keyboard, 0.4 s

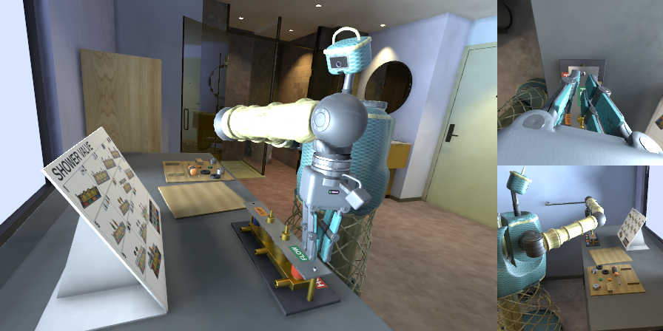R 150 249 407, 0 100 0, -100 1 -8, 14. Base. Camera 364, 2 25 97, 100 -9 0

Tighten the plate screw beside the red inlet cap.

> f2 q1
